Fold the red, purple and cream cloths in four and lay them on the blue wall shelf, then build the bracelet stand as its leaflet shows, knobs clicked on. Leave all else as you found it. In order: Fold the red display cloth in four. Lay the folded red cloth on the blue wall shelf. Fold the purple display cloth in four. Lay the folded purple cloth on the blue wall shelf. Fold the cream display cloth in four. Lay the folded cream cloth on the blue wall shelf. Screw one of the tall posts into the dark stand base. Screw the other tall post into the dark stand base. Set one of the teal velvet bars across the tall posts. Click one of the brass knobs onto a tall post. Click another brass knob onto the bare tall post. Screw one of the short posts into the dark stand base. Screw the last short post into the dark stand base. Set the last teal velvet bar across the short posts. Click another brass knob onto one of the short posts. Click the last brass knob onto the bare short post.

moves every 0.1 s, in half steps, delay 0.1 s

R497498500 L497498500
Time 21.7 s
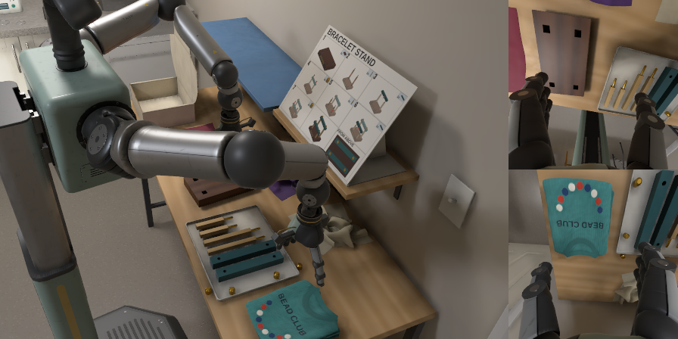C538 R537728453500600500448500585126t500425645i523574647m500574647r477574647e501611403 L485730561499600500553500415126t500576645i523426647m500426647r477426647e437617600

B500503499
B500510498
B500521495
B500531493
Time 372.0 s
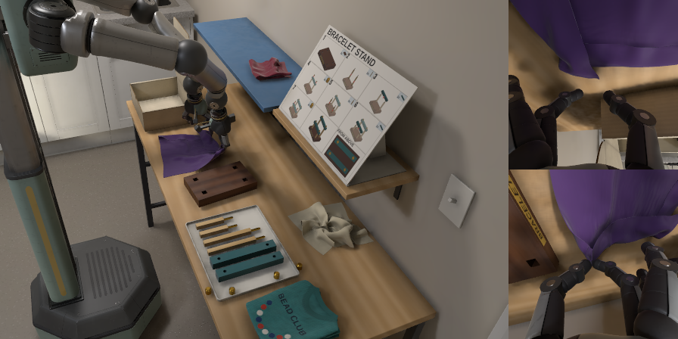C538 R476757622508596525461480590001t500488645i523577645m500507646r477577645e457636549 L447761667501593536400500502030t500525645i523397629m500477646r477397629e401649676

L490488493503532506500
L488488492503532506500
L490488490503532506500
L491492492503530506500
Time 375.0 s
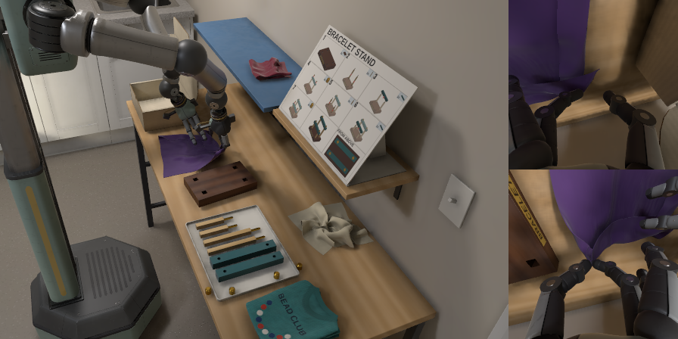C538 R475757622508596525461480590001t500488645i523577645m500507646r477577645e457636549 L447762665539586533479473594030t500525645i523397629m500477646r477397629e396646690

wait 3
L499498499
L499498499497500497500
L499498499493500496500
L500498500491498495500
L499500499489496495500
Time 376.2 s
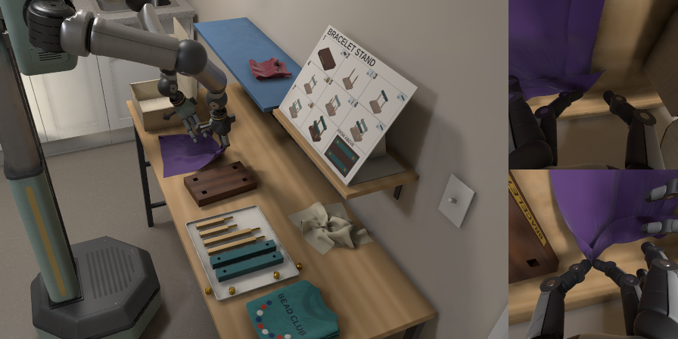C538 R476757622508596525461480590001t500488645i523577645m500507646r477577645e457636549 L448762664544587524475486596030t500525645i523397629m500477646r477397629e391645697

L499506499486496492500
L499506499486498492500
L497506500487498493500e481508518
L501508501e482518510
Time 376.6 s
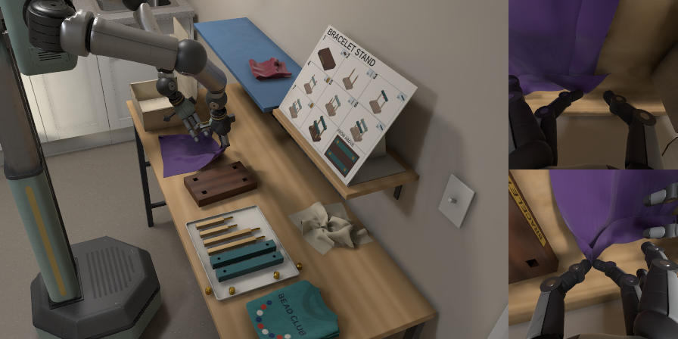C538 R475758622508596525461480590001t500488645i523577645m500507646r477577645e457636549 L448764664548586516471498596030t500525645i523397629m500477646r477397629e387646701

L503512500e487522499
L504518501
L507520504
L506518503
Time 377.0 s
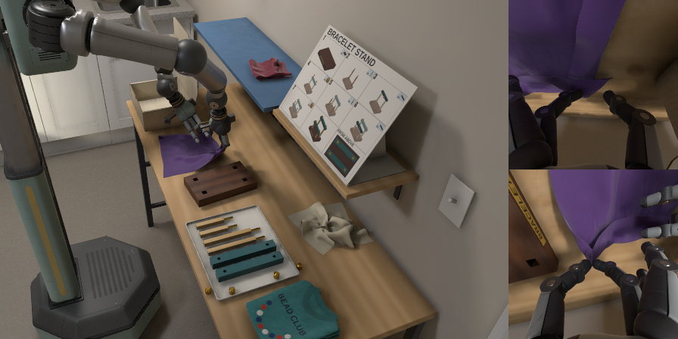C538 R475757622508596525461480590001t500488645i523577645m500507646r477577645e457636549 L449767664550586514471501596030t500525645i523397629m500477646r477397629e384650702

L504514504
L504510501
hold
L499500499
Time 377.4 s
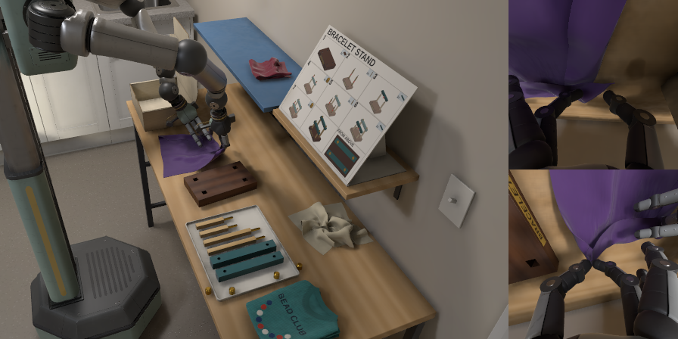C538 R475758622508596525461480590001t500488645i523577645m500507646r477577645e457636549 L450770665550586514471501596030t500525645i523397629m500477646r477397629e384652700

hold
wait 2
L499500501499502499500
L499500501496502499500e489506509
L499500501494504497500e483510512
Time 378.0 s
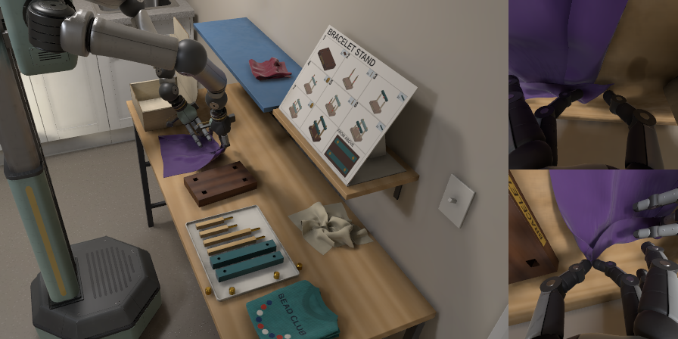C538 R475758622508596525461480590001t500488645i523577645m500507646r477577645e457636549 L451771665550586513472502596030t500525645i523397629m500477646r477397629e384652700

L497500500494504497500
hold
hold
hold
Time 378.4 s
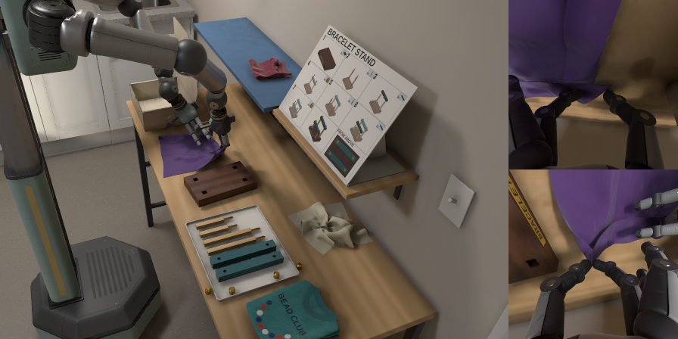C538 R475757622508596525461480590001t500488645i523577645m500507646r477577645e457636549 L451771665551585509474506596030t500525645i523397629m500477646r477397629e381653703

L500498497t500497500m500502500
L500498497t500495500m500504500
L500498497
L501498496t500495500m500504500
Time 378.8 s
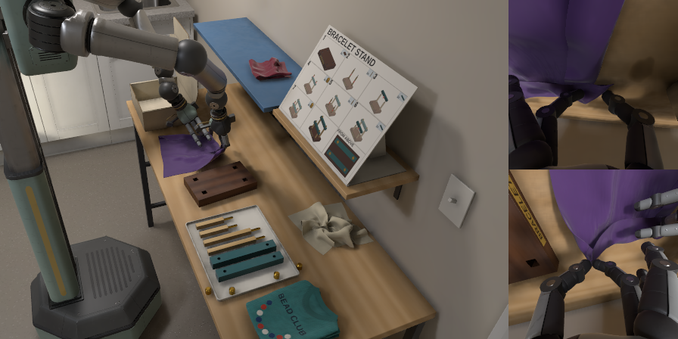C538 R475757622508596525461480590001t500488645i523577645m500507646r477577645e457636549 L451771665551585509474506596025t500522645i523397629m500480646r477397629e382653702

Lt500495500m500504500
L498500496t500495500m500504500
L498500496t500495500m500504500
L501498496t500495500m500504500
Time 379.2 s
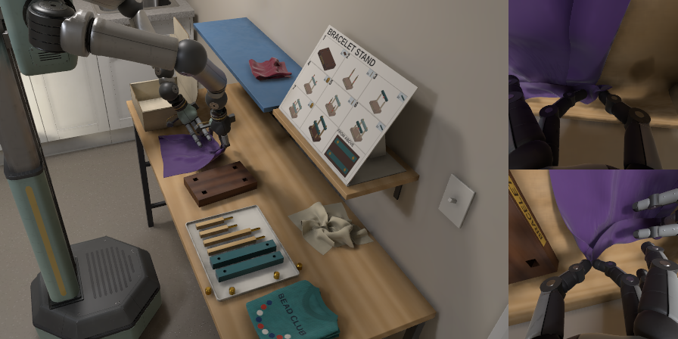C538 R475758622508596525461480590001t500488645i523577645m500507646r477577645e457636549 L451771664551585509474506596015t500517645i523397629m500484646r477397629e382653702

Lt500495500m500504500
L500498497t500495500m500504500
Lt500495500m500504500
Lt500495500m500504500
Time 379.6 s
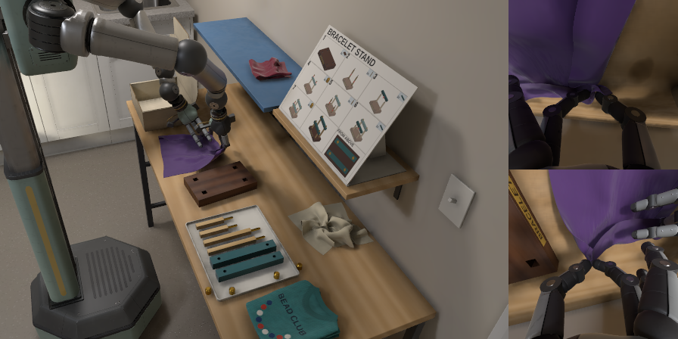C538 R475757622508596525461480590001t500488645i523577645m500507646r477577645e457636549 L452771663551585509474506596005t500511645i523397629m500488646r477397629e382654701

Lt500495500m500504500
Lt500495500m500504500
Lt500494500m500505500
Lt500494499m500506499
Lt500497499m500503499
Lt500492496i500502501m500511495r500501501
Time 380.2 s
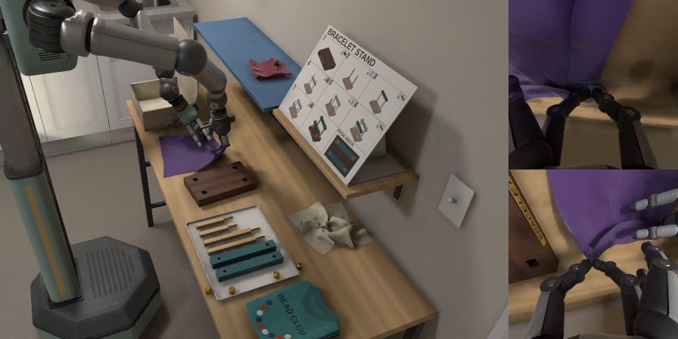C538 R475757622508596525461480590001t500488645i523577645m500507646r477577645e457636549 L452771663551585509474506596000t500508647i523397629m500490648r477397629e382654701

Lt500488494i500506505m500517492r500504504
Lt500486493i500506505m500520491r500508506
Li500506505r500507506
Li500506505m500520491r500506505
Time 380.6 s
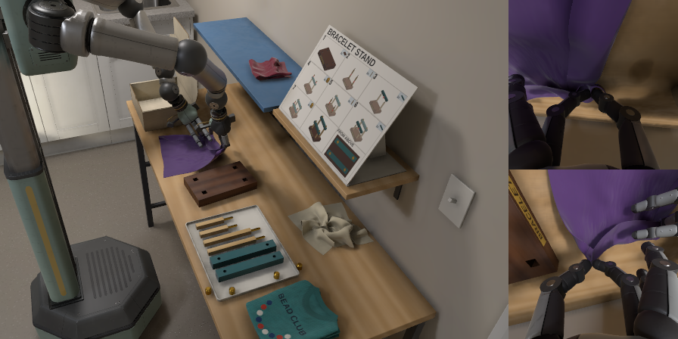C538 R475757622508596525461480590001t500488645i523577645m500507646r477577645e457636549 L452771663551585509474506596000t500507646i523403634m500490647r477403634e382654701

Li500507505r500507505
L499498499i500507504
L497496497i500507504
R494496497 L496492496i500507504r500505503
